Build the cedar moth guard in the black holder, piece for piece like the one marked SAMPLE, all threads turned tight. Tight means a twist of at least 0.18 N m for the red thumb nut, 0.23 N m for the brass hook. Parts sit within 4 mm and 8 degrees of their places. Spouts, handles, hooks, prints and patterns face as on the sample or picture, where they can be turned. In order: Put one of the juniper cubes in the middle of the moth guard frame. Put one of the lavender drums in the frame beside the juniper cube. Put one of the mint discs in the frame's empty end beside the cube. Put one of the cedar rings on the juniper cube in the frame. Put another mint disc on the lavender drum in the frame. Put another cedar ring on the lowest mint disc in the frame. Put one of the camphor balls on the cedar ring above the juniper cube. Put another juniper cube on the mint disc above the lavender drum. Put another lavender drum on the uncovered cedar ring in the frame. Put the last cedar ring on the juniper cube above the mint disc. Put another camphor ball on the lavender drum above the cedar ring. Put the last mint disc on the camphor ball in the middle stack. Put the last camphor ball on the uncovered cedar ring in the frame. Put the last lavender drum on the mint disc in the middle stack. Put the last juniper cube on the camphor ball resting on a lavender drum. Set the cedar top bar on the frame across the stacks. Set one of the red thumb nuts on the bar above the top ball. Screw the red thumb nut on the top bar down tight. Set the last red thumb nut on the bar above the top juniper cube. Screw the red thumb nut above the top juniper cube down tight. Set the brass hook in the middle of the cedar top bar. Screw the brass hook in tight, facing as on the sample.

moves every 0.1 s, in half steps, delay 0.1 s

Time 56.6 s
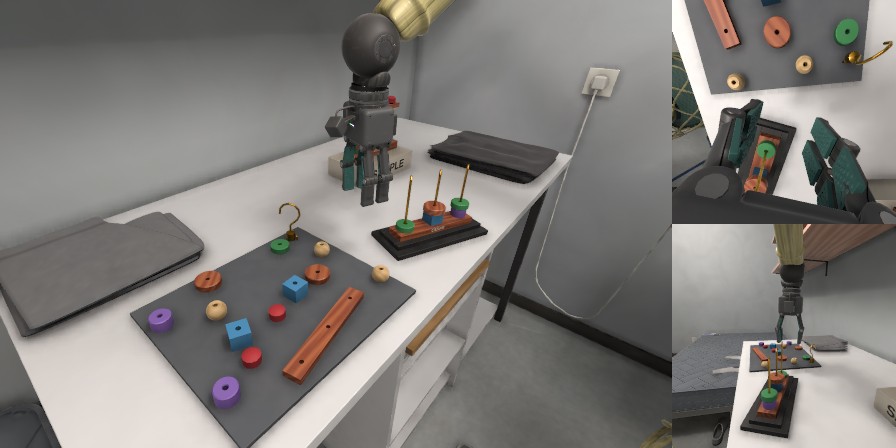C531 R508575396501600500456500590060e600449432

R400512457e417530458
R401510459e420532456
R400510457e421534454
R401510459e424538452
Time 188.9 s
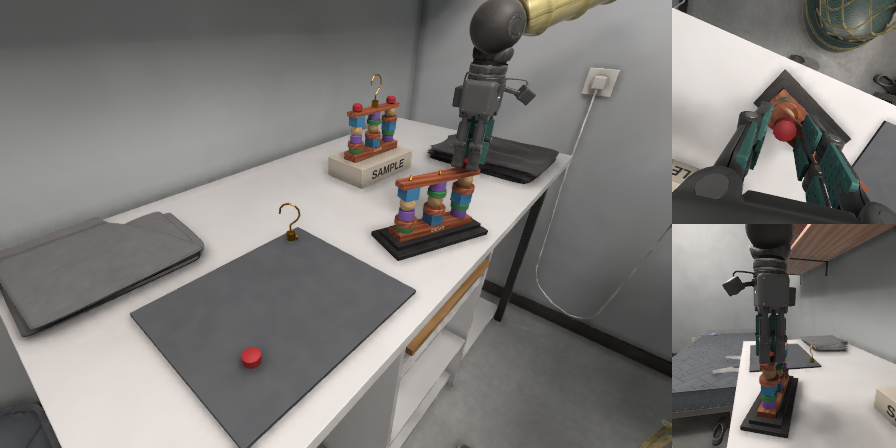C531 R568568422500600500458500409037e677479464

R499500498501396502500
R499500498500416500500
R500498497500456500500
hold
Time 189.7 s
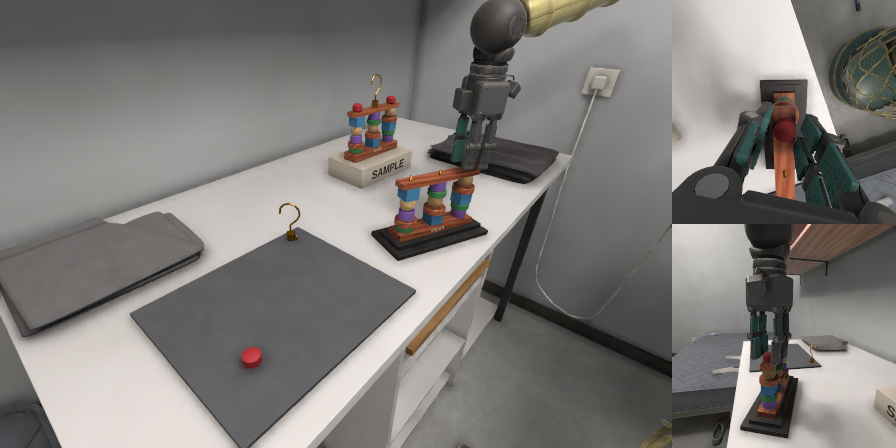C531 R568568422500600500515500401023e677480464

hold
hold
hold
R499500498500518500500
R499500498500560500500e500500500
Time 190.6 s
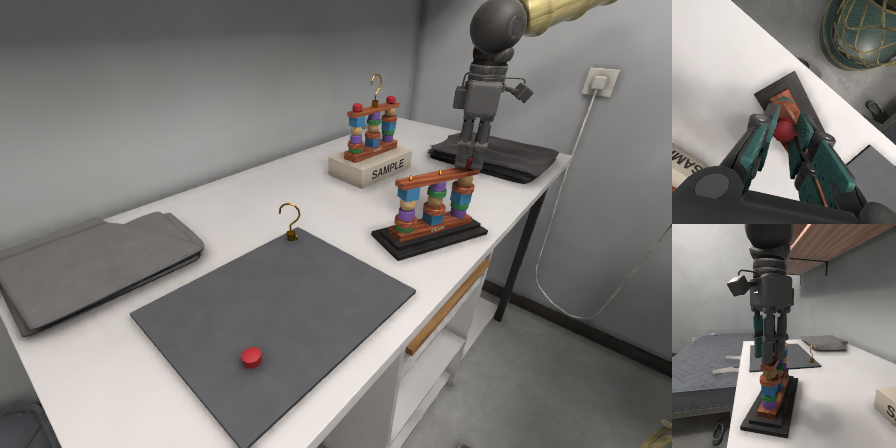C531 R568568422500600500449500414023e676478464

R499500498500604500500e499494498
R499500498500604500500
R500500500500604500500
R500500500500604500500e500492497
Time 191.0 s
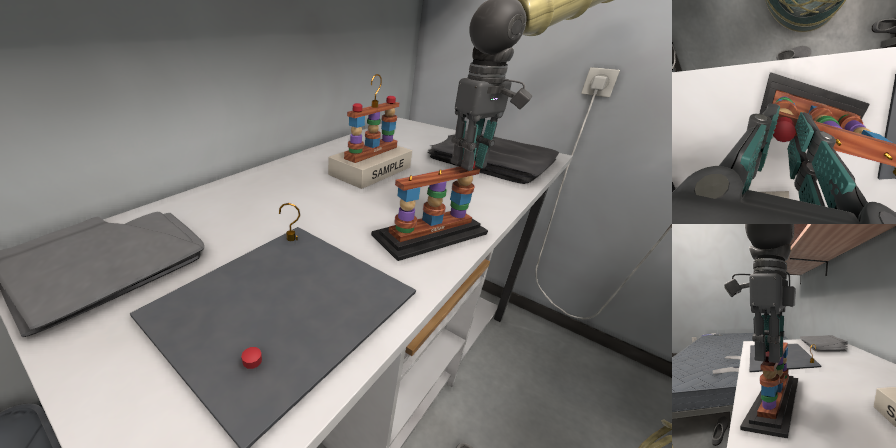C531 R568568422500600500403500474023e676475463

R500500497500604500500
R500500497500604500500e497492497
R499500498500604500500
R500500500500604500500e499490496
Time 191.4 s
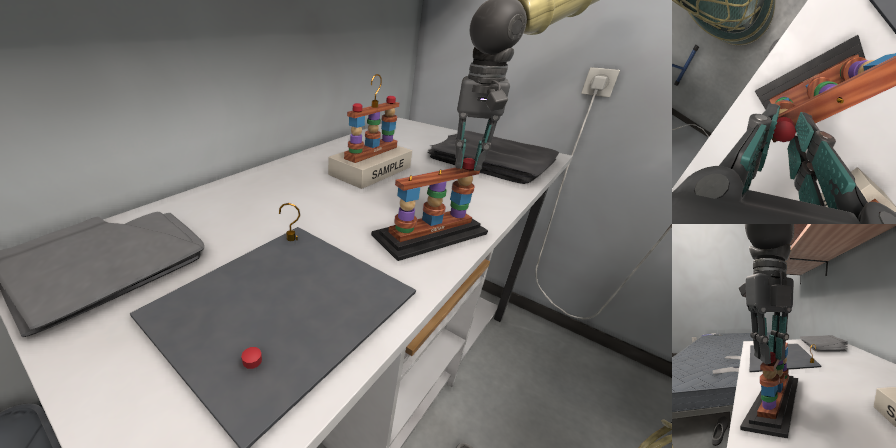C531 R568568422500600500413500549023e675473462

R500500500500604500500
R500500500502604499500e496488495
R499500498502606499500
R499500498502604499500e493484495
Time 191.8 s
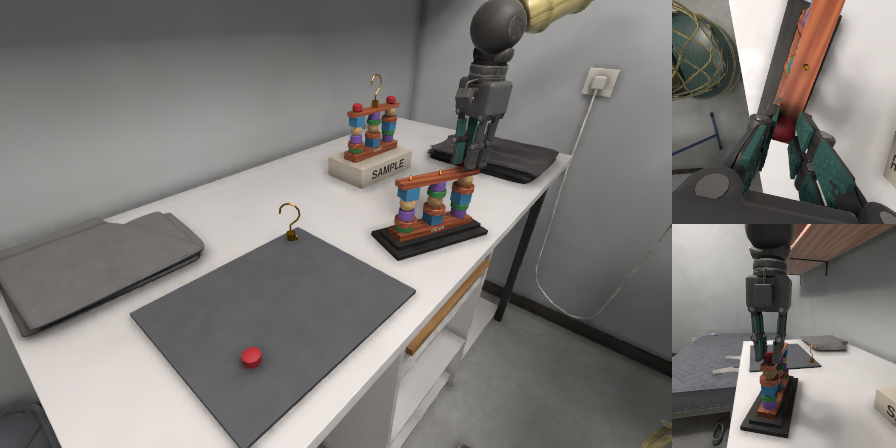C531 R568568422500600500472500596023e675470461

R499500498500604500500
R500500500500604500500e493482492
R500500500499604498500e493482492
R499500498499606498500e495484494
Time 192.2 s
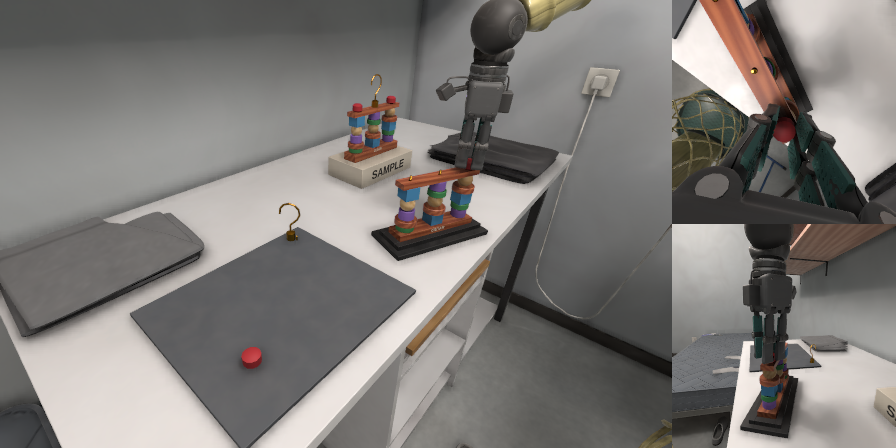C531 R568568422499600500539500592023e674467460

R499500498502604499500
R499500498502604499500e491478492
R499500498502604499500
R500500500500604497500e491476489
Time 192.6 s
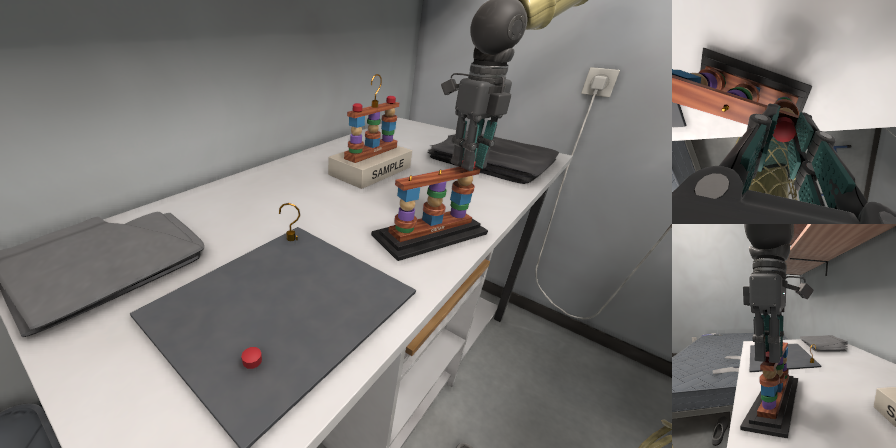C531 R568568422499600500596501529023e672462458

R499500498500604497500
R500502497502604499500e488474489
R500502497502604499500
R500500500499598498500e488474486
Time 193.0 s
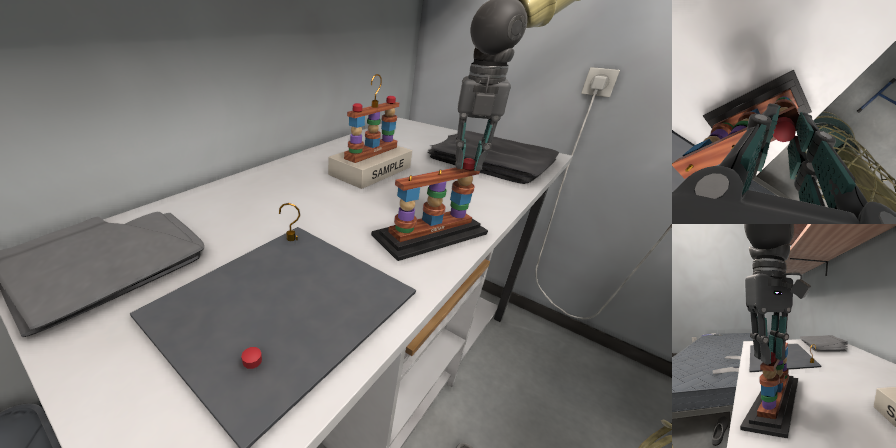C531 R568568422499600501589501454023e670456455

R500500500499562498500
R499500498499522498500
hold
hold
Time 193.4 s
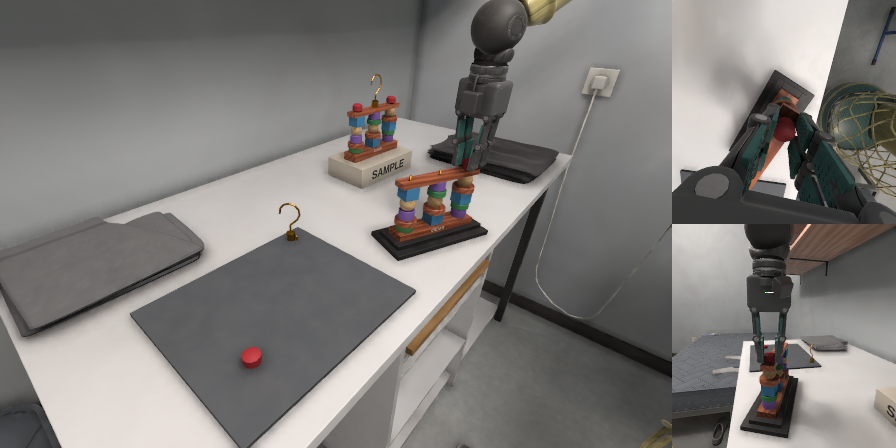C531 R568568422499600500566501425023e669454454

R499502498499500498514
hold
hold
R500498500
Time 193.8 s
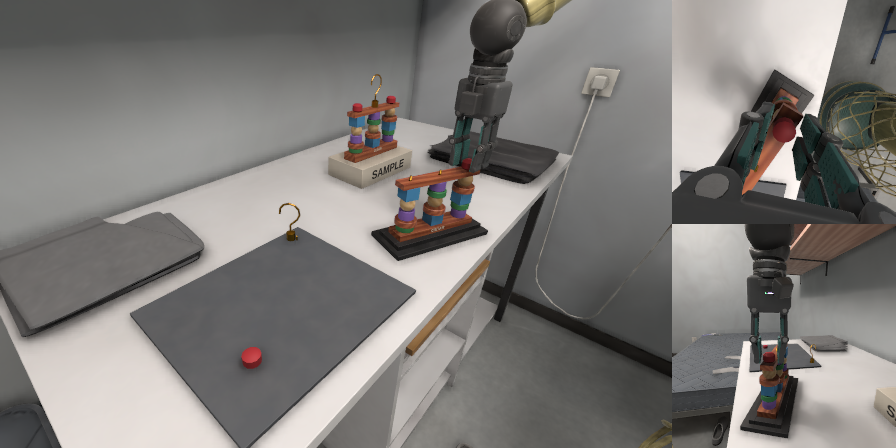C531 R568569422500600500566500425037e669454454

R502498499500476500500e504510505
R502498499501434502500e509522511
R500500500501406502500e509528513
R500500500500396500500e509530513
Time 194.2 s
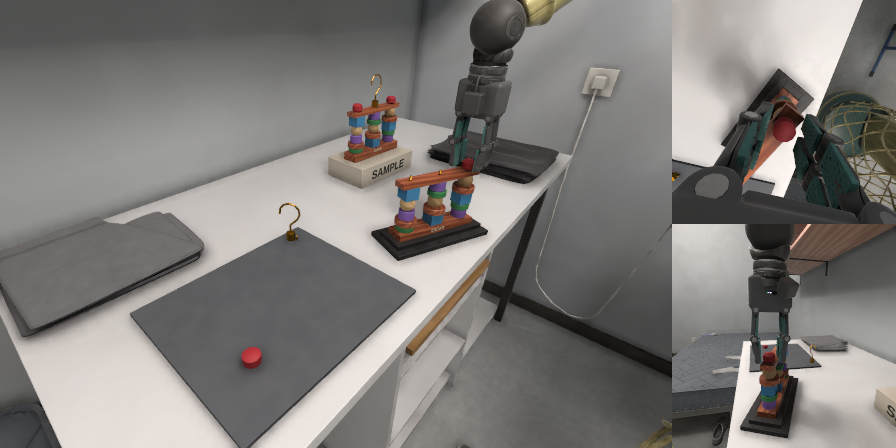C531 R568568422500600500586500449037e671457456

R499500498500394500500
R499498498500394500500e508526512
R500498497500396500500
R500500500498394501500e509526511
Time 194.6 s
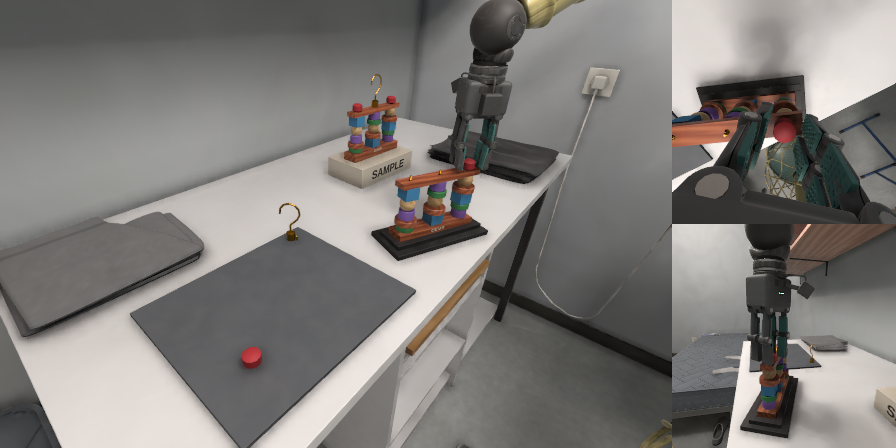C531 R568568422500600500599500515037e672461458

R500500500498394501500e509526511
R500500500500394500500
R502500499500394500500e504520507
R499498498500396500500
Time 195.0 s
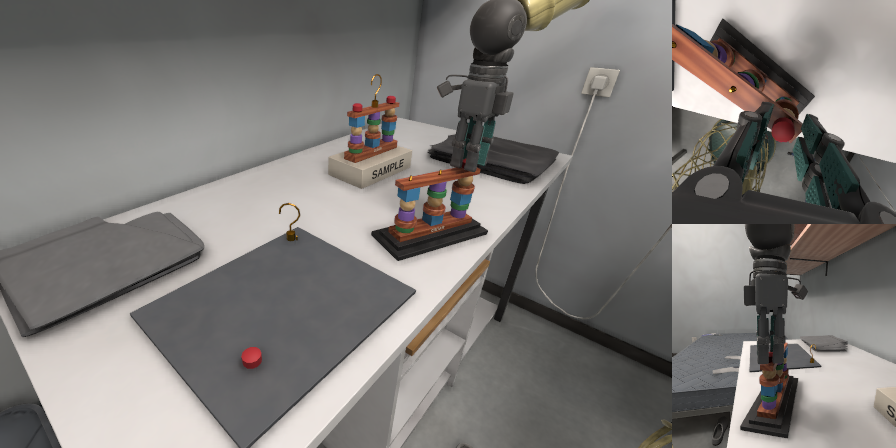C531 R568568422500600500560500580037e673466460

R499500498500396500500e504520507
R499500498500394500500
R500500500498394501500e508520506
R500498500498396501500
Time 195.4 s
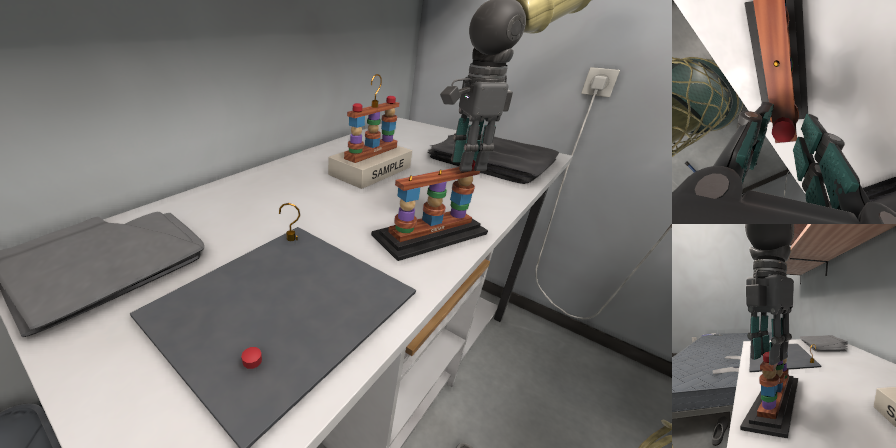C531 R568568422500600500475500597037e675471461

R502500499500396500500e505516506
R500500497501394502500
R499500498498394501500e504516505
R499498498498394501500
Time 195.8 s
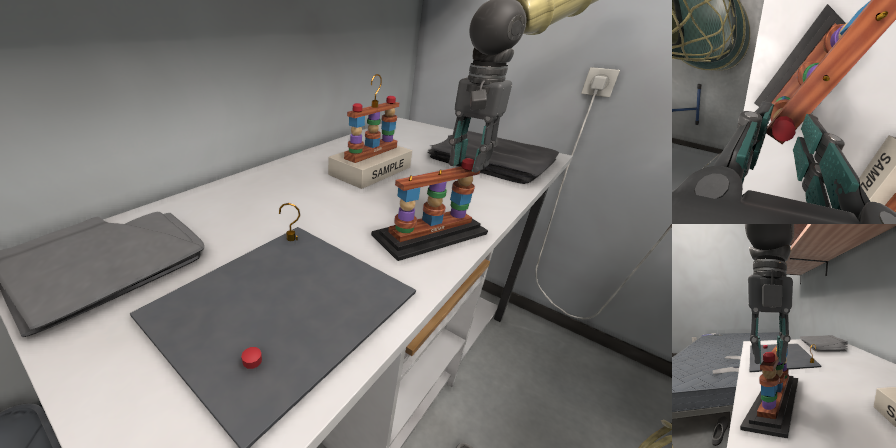C531 R568569422500600500414500552037e676474462

R500500500500394500500e502516506
R502500499500420500500
R499498498500462500500
hold
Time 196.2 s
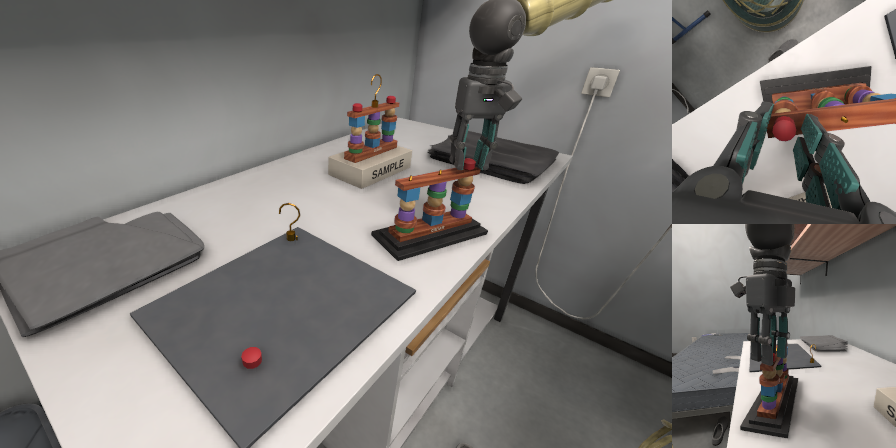C531 R568568422500600500401500489037e676476463

hold
R502500499500500500476
hold
hold
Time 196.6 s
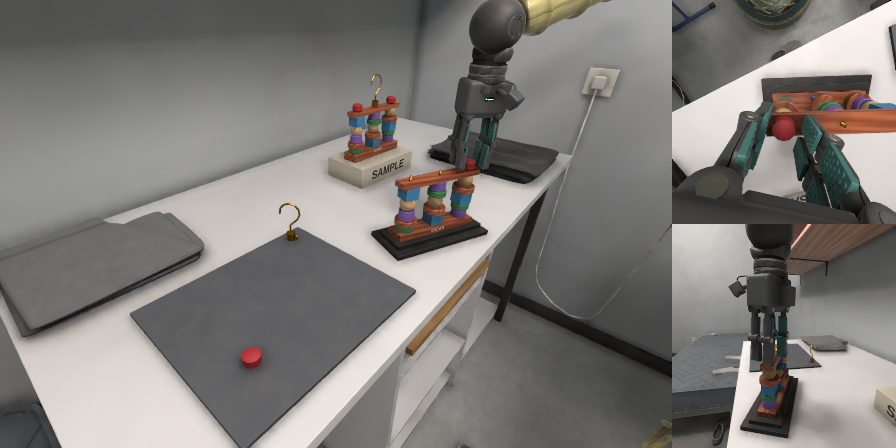C531 R568568422500600500401500487029e676476463

R499500498
hold
hold
R499500498500522500500
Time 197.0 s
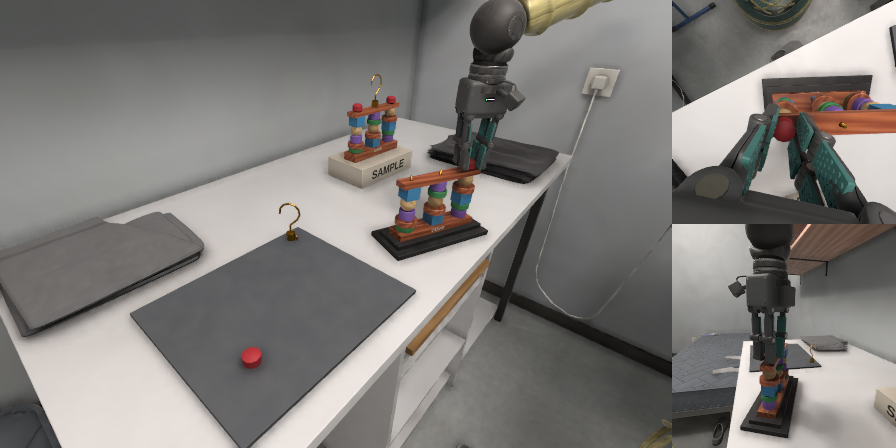C531 R568568422500600500401500487022e676476463

R499500498500560500500
R499500498500586500500e497492497
R499500498500596500500
R499500498502596499500e499490498
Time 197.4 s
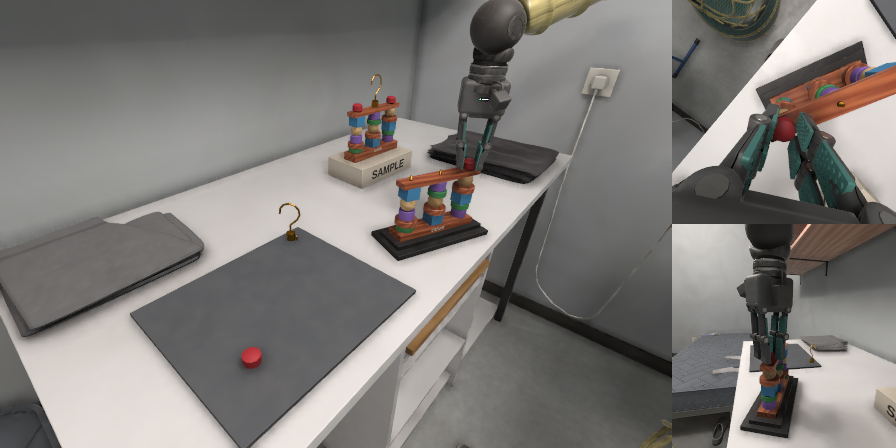C531 R568568422500600500406500534022e676475463

R499500498502596499500
R499500498502596499500
R499500498502596499500e497486497
R499500498502596499500
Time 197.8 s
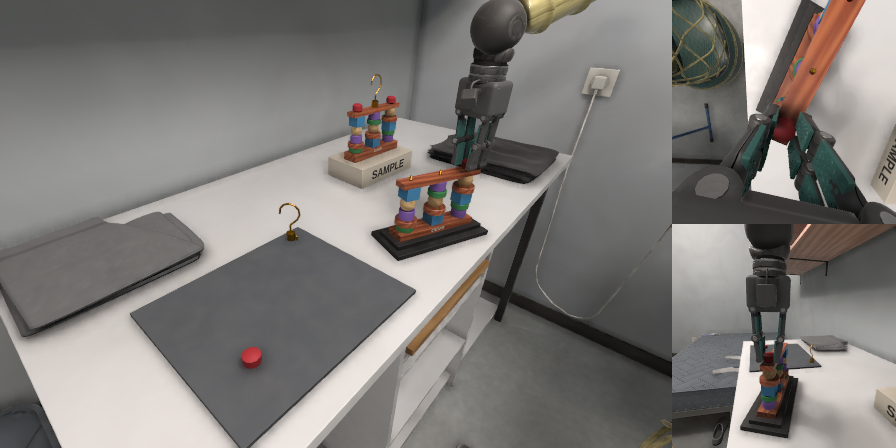C531 R568568422500600500451500587022e675472462

R500502500500598500500
R499500498502596499500e493486495
R499500498502596499500
R498502501500574500500
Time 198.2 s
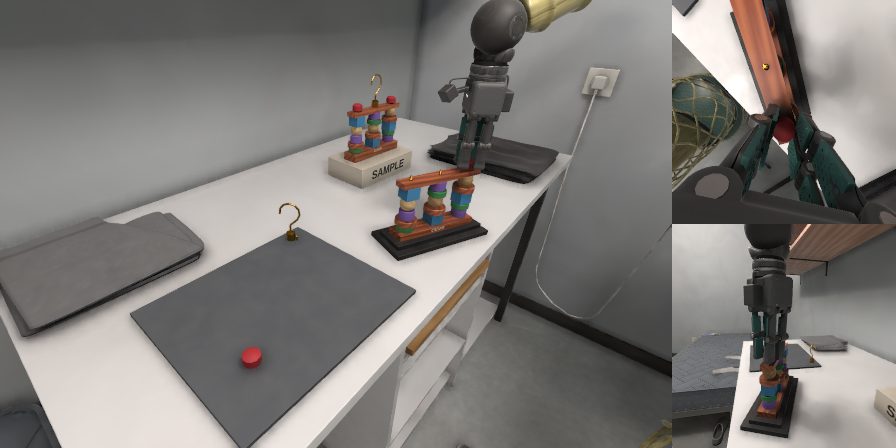C531 R568568422500600500529500596022e674469460

R500502500500538500500
hold
R499500498
hold
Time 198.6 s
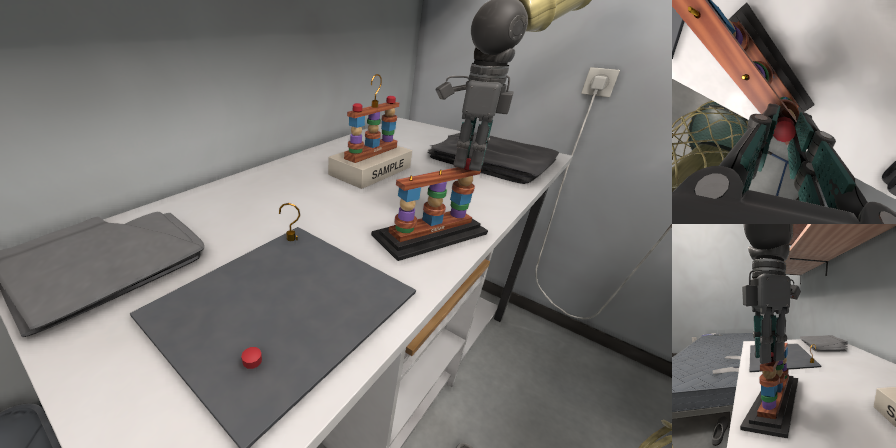C531 R568568422499600500545500589022e674467460

R499502498500522500500
R499502498502564499500e496492498
R499502498500594497500
R499502498499604498500e491480492
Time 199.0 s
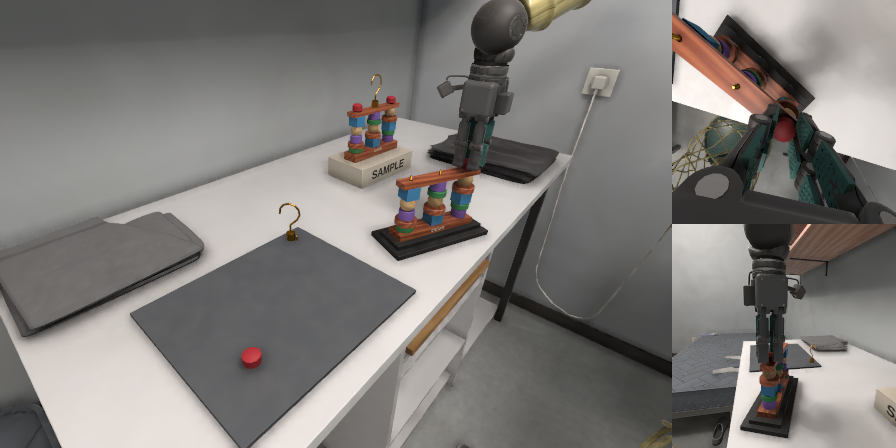C531 R568568422499600500576500565022e674466459

R499502498502606499500e489478491
R499502498502606499500
R499502498499606498500e488474489
R499502498500606497500e487474490
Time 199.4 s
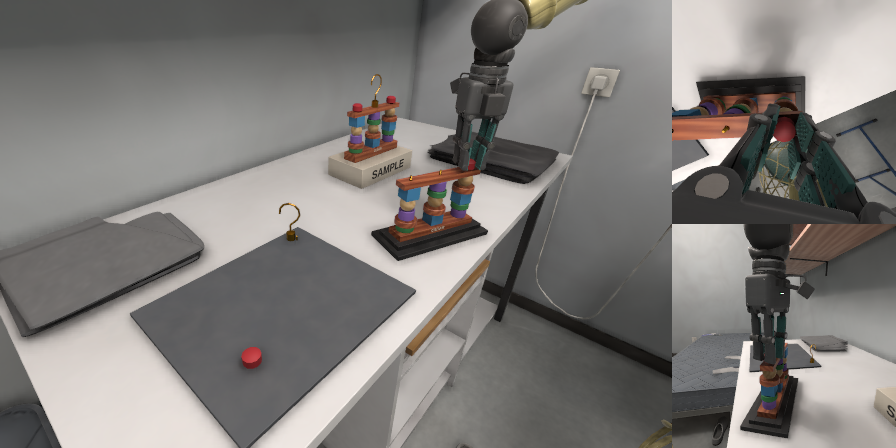C531 R568568422499600500600501491022e672460457

R499502498500604497500
R499502498499604498500e487472485
R499502498499582498500
R499502498500540500500
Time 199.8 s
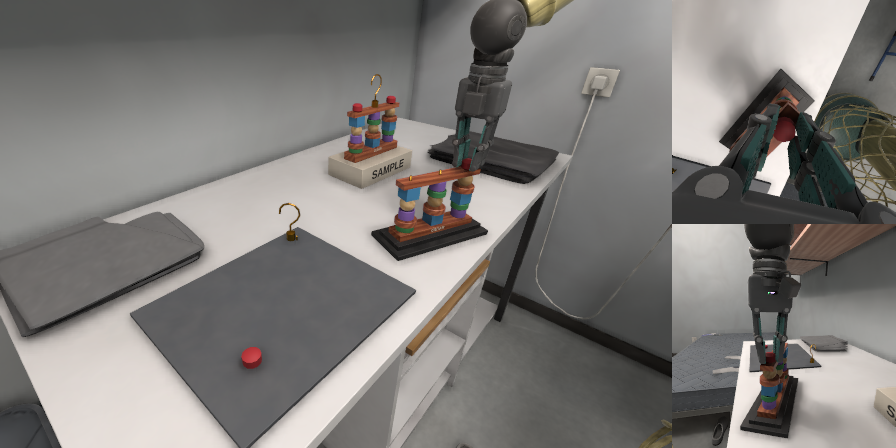C531 R568568422499600500569500428022e670455454

Re498500501
hold
R499502498499500498500
hold
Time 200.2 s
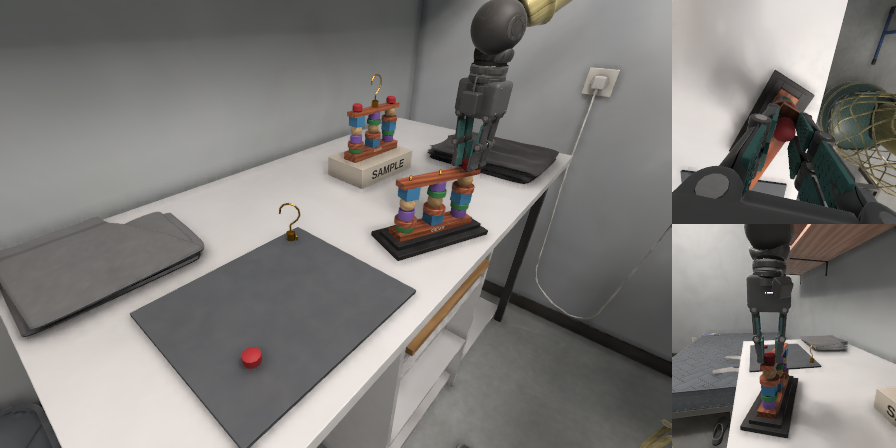C531 R568568422500600500565500424022e669454454

hold
R500502497500498500514
hold
hold
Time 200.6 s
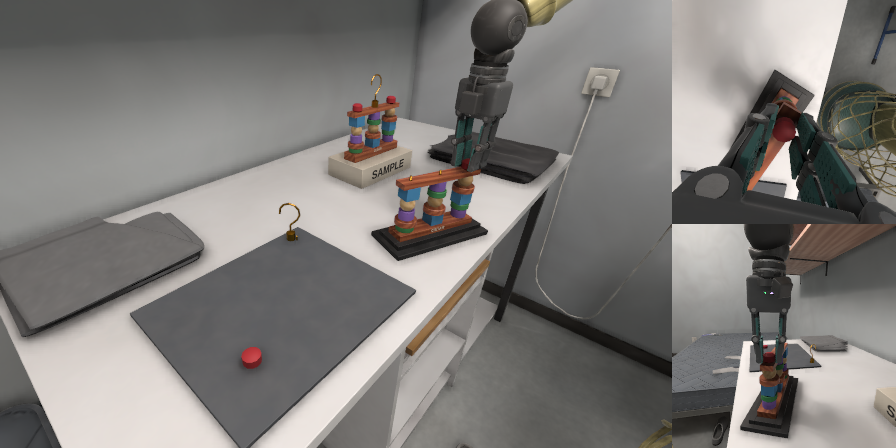C531 R568569422499600500566501425037e669454454

hold
R500498500500476500500
R500498500500434500500e506522510
R500500500500404500500e510532515
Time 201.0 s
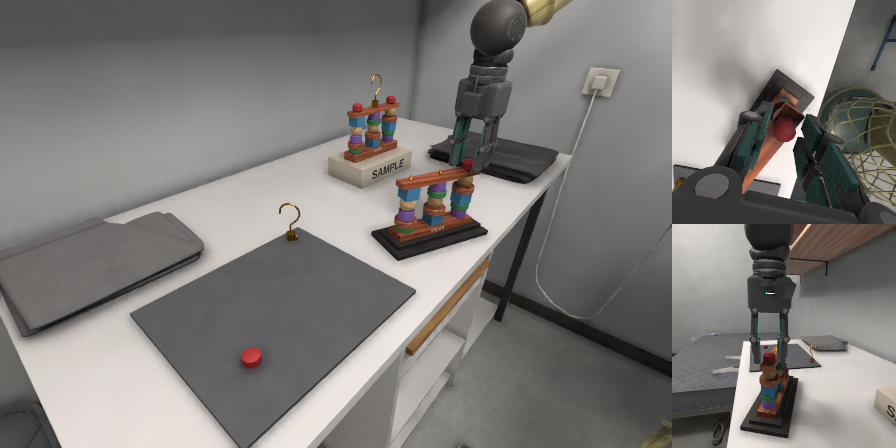C531 R568568422500600500581500441037e670456455

R500500500500396500500e510532515
R500500500500396500500
R499498498500394500500e508524512
R500500497500394500500
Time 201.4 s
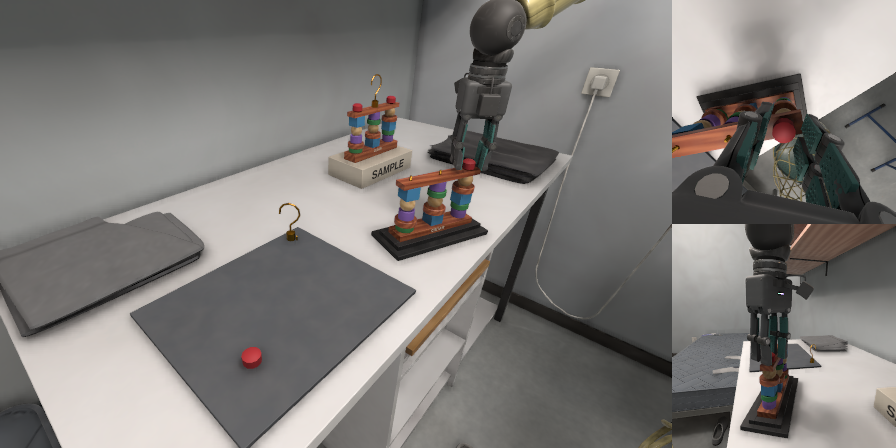C531 R568568422500600500599500515037e672462458

R499500498498394501500e509526511
R500500500498394501500
R500500500500394500500e508522509
R499498498500396500500
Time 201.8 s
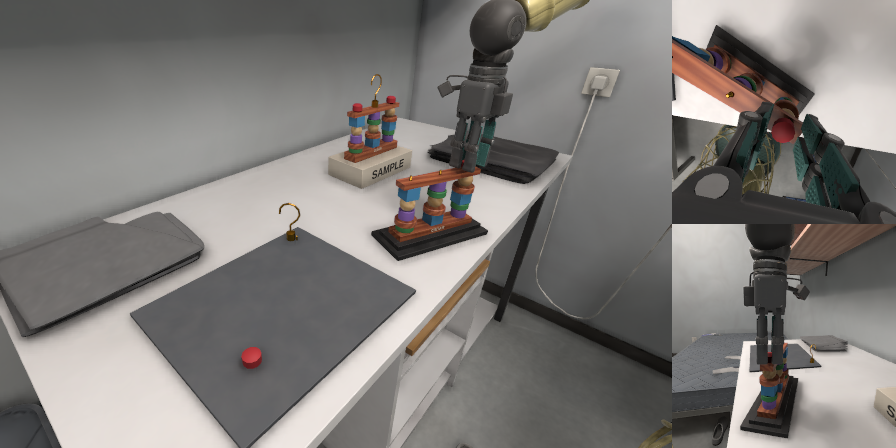C531 R568569422500600500566500575037e673466459

R499498498500394500500e504520507
R502500499500394500500
R502500499498394501500e505518506
R499498498498394501500
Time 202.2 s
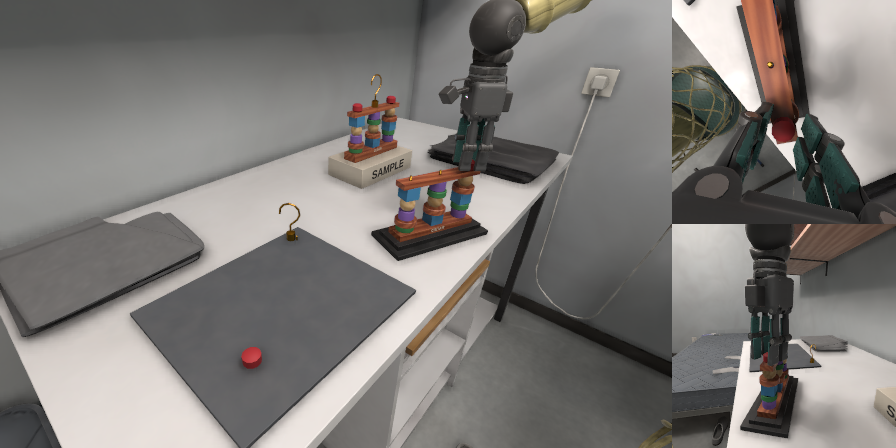C531 R568568422500600500484500599037e675471461

R499500498501394502500e505518506
R499500498501394502500
R500500500500396500500e502518506
R500498500500396500500
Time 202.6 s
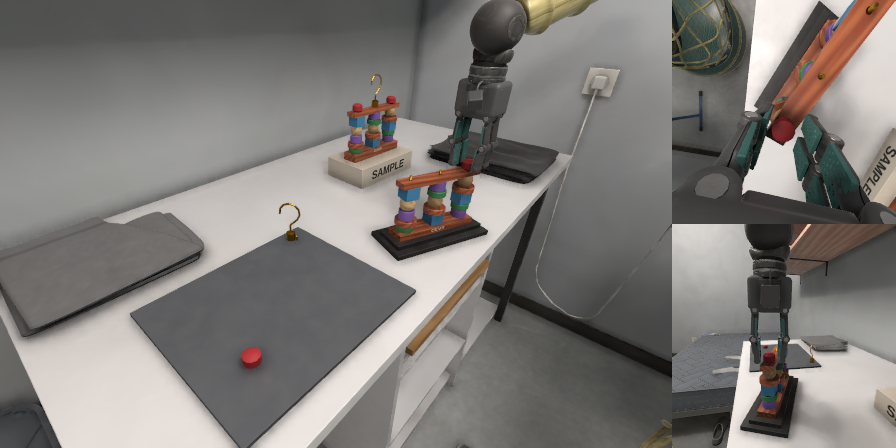C531 R568568422500600500419500559037e675474462

R502500499500394500500
R500500497498394501500e503514503
R499498498498394501500
R500498500500394500500e504514505
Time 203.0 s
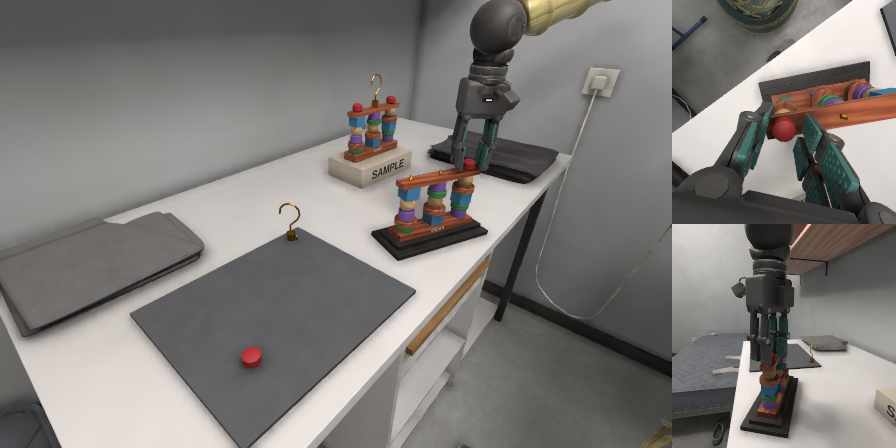C531 R568568422500600500401500483037e676476463

R500500500500394500500
R499500498500394500500
R499498498500412500500e504510505
R500500497500452500500
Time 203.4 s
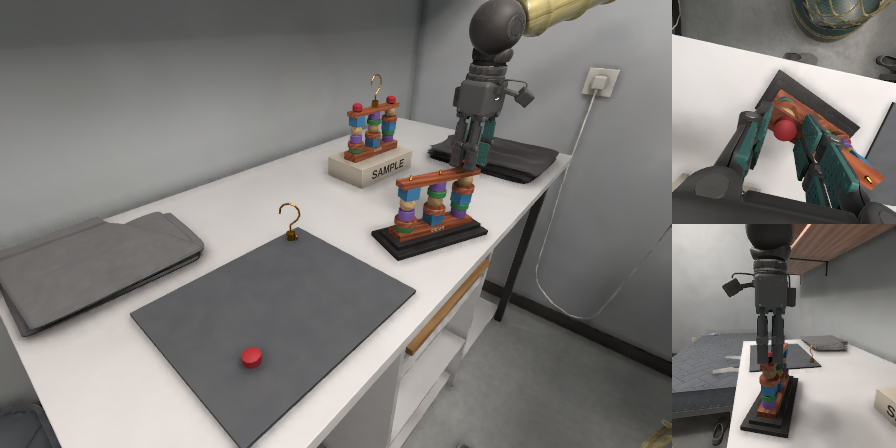C531 R568568422500600500439500421037e676478464

R502502499500486500500
hold
R499498498500500500476
hold
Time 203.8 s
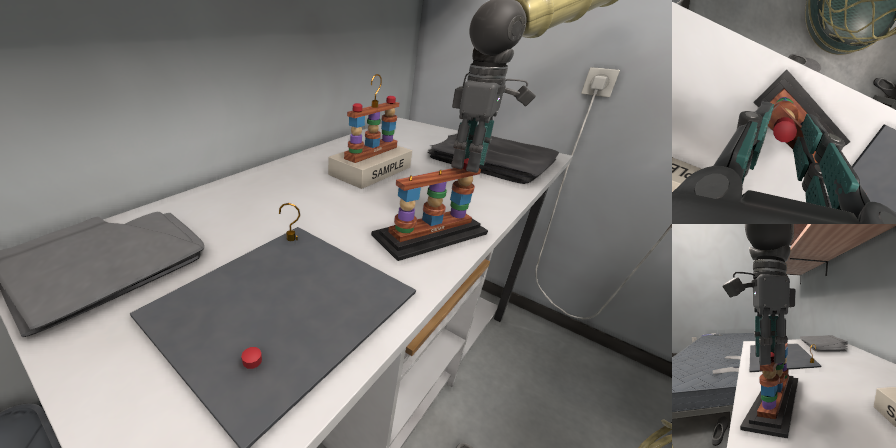C531 R568569422500600500444500417036e676479464

hold
hold
hold
hold
R500500500500516500500
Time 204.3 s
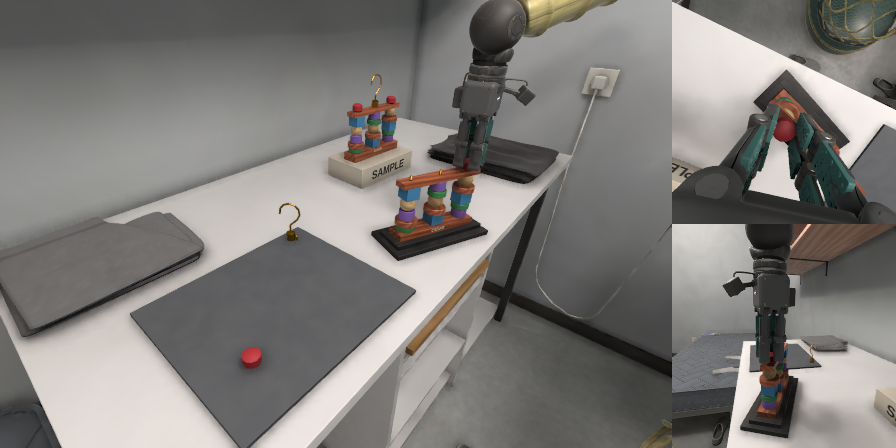C531 R568568422500600500444500417023e676479464

R500500500500556500500
R499500498500590500500
R499500498500604500500e500492497
R499500498500606500500
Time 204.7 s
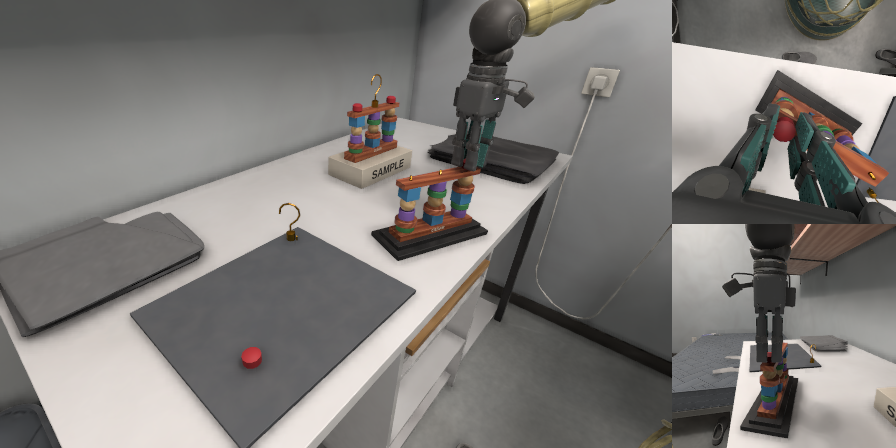C531 R568568422500600500418500443023e676477463

R500500500500606500500e500492497
R500500500502606499500
R499500498502606499500e499490498
R499502498502606499500
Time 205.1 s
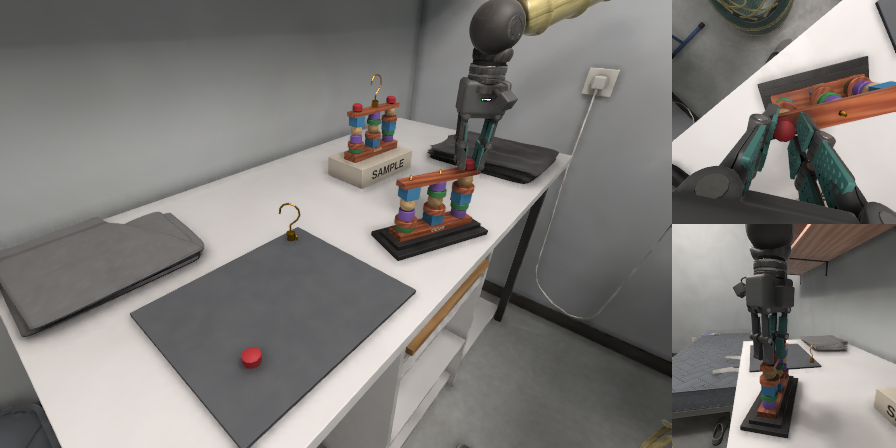C531 R568568422500600500404500527023e676475463

R499502498502606499500e495488497
R499502498502590499500
R500502500500550500500
hold
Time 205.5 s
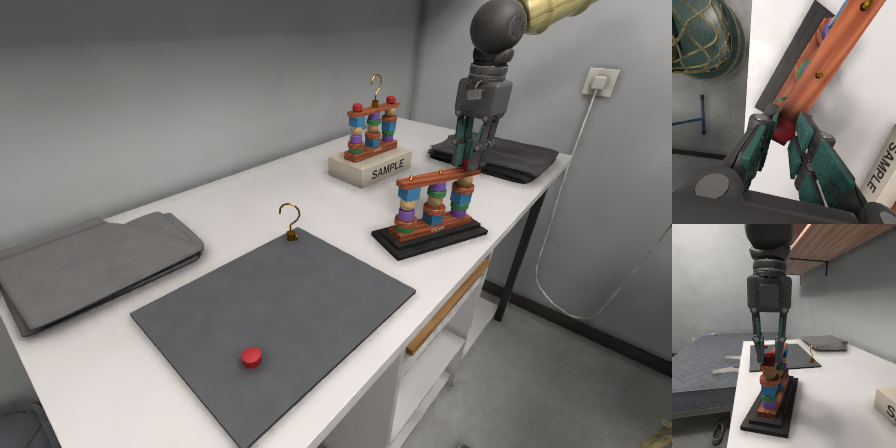C531 R568568422500600500440500580023e675473462

hold
hold
R499502498502540499500
R499502498502580499500e496490498
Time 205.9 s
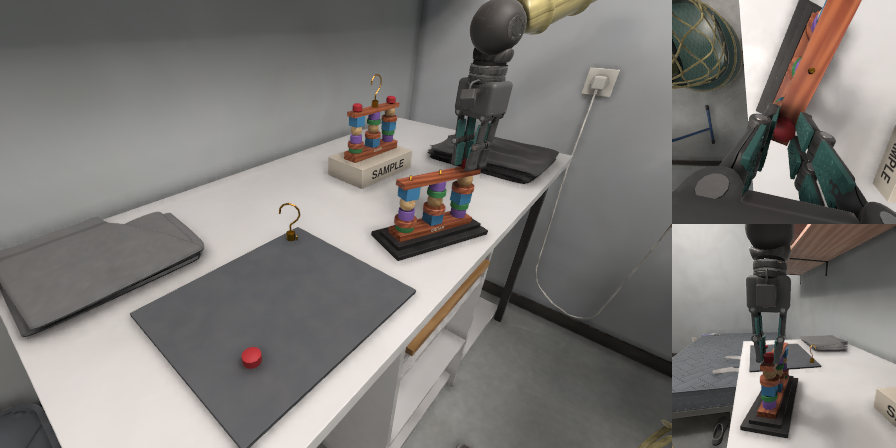C531 R568568422500600500445500584023e675472462

R499502498502598499500
R500502500500600500500
R500502500500600500500e495486494
R500502500500600497500
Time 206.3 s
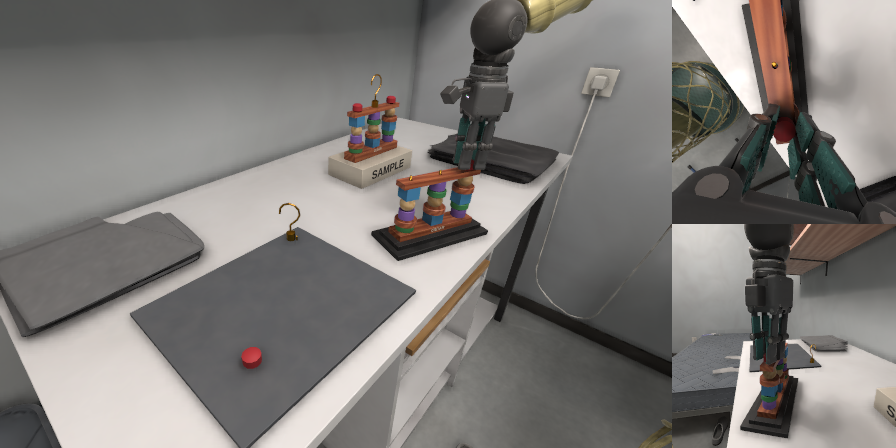C531 R568568422499600500517500599023e674469461

R500502500500600497500e490486495
R499502498502600499500
R499502498502600499500e492482494
R500502500500596500500
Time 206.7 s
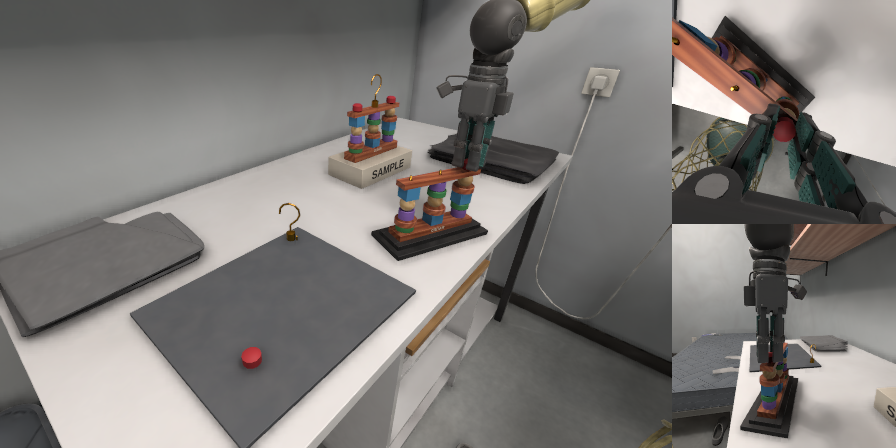C531 R568569422500600500577500564023e673465459

R500502500500562500500
R500500500500524500500
hold
hold
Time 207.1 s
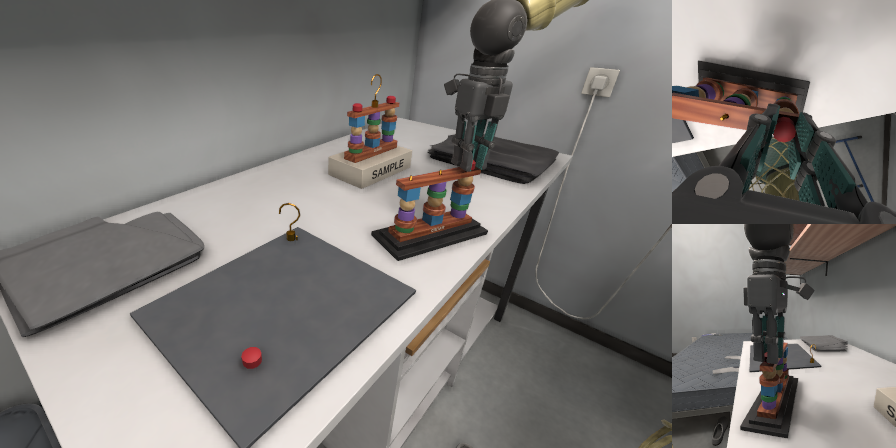C531 R568569422500600500594500533023e673463458

R500500500500504500514
hold
hold
R499500498
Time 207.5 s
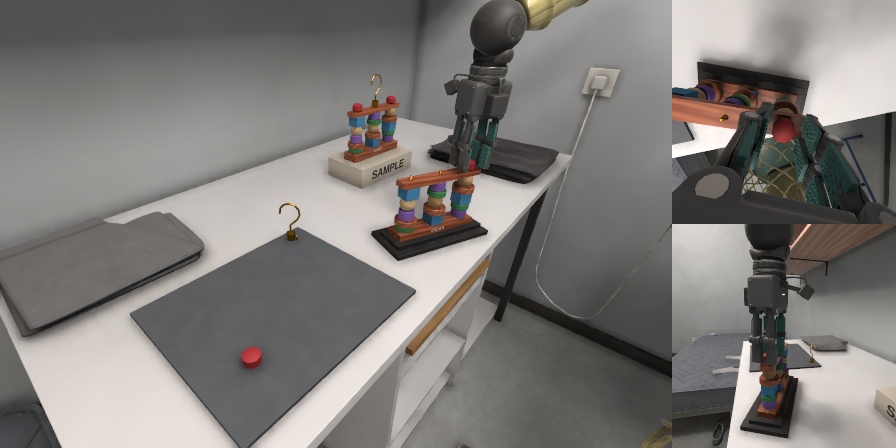C531 R568569422500600500595500532037e673464459

hold
hold
hold
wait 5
R499482498
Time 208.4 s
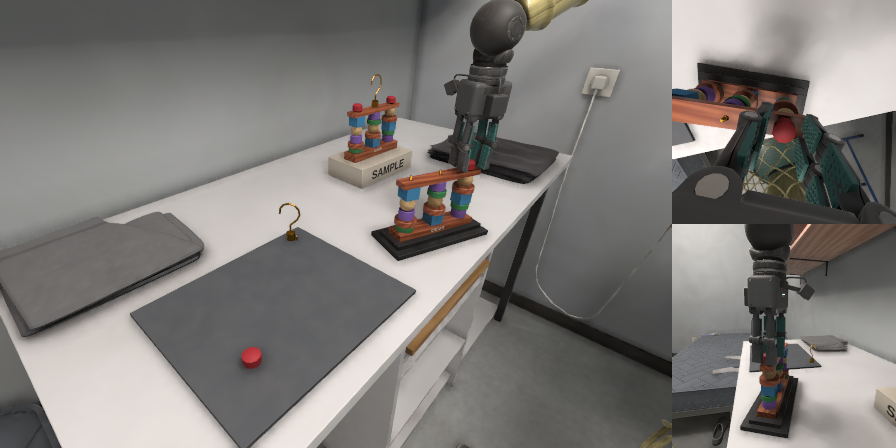C531 R568569422500600500595500531037e673463458

R495466494e506492495
R478456477e481476490
R459458459e449460483
R439478442e412452478
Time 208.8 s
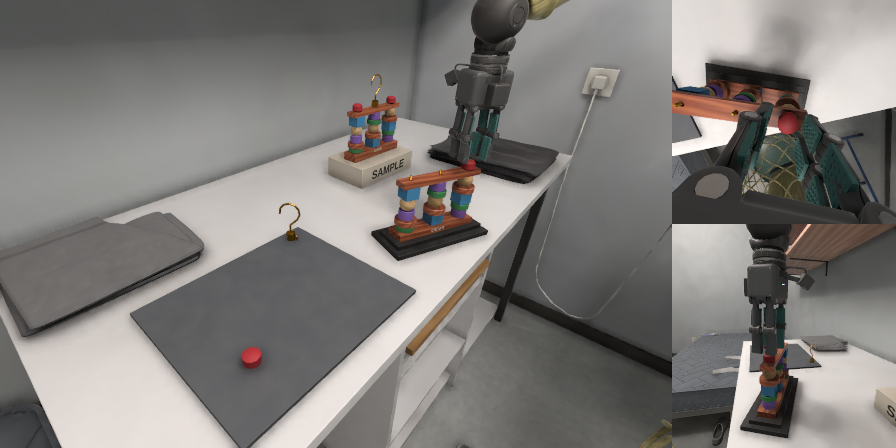C531 R565562419499600500595501531037e668458456

R427502428e387458476
R425518425500498500500e378470475
R423524426500496500503e377480471
R425526425498484501500e383490471
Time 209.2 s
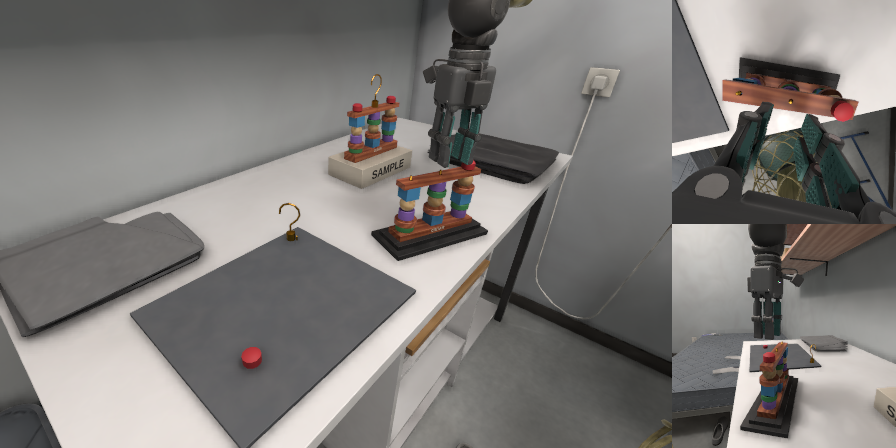C531 R550562404500600501595499532037e643450450

R423526423498470501500e386500472
R423524426498450501500e390512473
R422526428498436501500e397522475
R423526426498426501500e398530474
